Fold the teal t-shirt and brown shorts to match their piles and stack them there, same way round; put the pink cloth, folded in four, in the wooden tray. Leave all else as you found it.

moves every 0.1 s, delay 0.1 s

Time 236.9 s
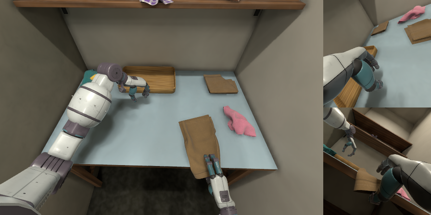C551 R554681305491550586495414550086t521505653i530612655m506612654e552633143 L468656398500600500421500439045t521474653i530409655m506409655e401635287

R500497500t500504500i500496500m500495500
R500496499t500503500i500496500m500495500
R500496498t500504500i500495500m500495500
R500496498t500504500m500495500
R500496498t500504500i500495500m500495500
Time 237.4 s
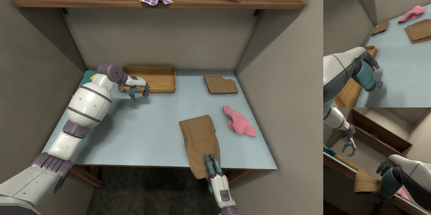C551 R554679304491551586495414550074t521511653i530606655m506605655e552632142 L468656398500600500421500439045t521474653i530409655m506409655e401635287

R500497498t500504500m500495500
R500497497t500505500i500495500m500495500
R500497497t500508500i500495500m500495500
R500498497t500505500i500494500m500495500
R500499498t500506500i500492500m500495500
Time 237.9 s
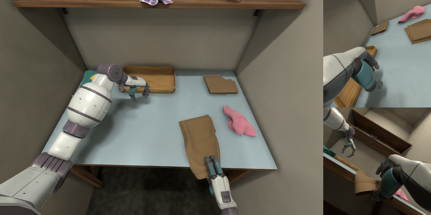C551 R554678303491551586495414550059t522518653i530599655m506597655e552631141 L468656398500600500421500439045t521474653i530409655m506409655e401635287

R501499498t500507500m500494500
R501500498t500510500i500494500m500495500
R500501497t500510500i500494500m500494500
R500501497t500510500i500494500m500495500
R500501497t500504500i500493500m500494500
